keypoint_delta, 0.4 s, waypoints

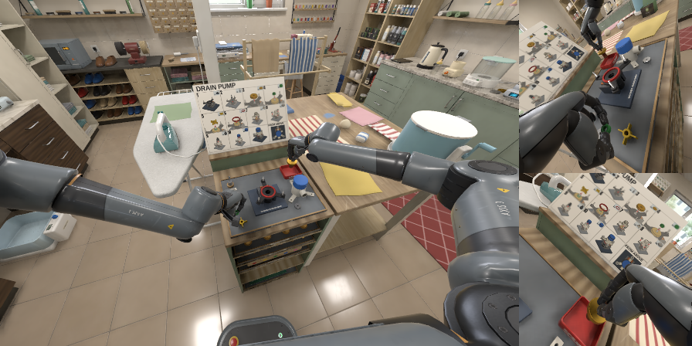R 150 508 597, -6 99 9, -45 -11 88, 0, tips 17 39 123, 24 52 125, 6 53 125, -13 41 61. L -87 553 338, 0 100 0, -38 -1 -92, 4, tips 17 -33 107, 25 -60 108, 6 -46 63, -14 -43 56. Base. Head -6 46. Camera 620, 0 71 70, 100 0 0

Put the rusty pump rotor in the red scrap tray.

R503520500t500505499i500497499m500497498r500500500 L500500500502500504499500496t501497499i500505498m500500500r500500500 B500500501 E499500
